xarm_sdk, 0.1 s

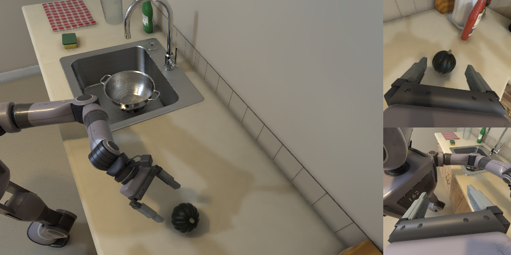R 324 -43 1179, -41 77 -48, 81 55 20, 94. L 672 171 1027, 83 -10 -54, -13 -99 -1, 94. Camera 752 -92 1691, -10 63 -77, 96 27 9
right.set_servo_cartesian([324.0, -43.2, 1178.6, 157.1, -58.4, 144.1])
right.set_gripper_position(850)
left.set_servo_cartesian([672.3, 170.8, 1027.0, -179.4, -57.1, -7.9])
left.set_gripper_position(848)

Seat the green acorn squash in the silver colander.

right.set_servo_cartesian([324.3, -43.1, 1178.4, 157.2, -58.4, 144.1])
left.set_servo_cartesian([692.2, 172.9, 1004.0, -179.3, -57.0, -7.9])
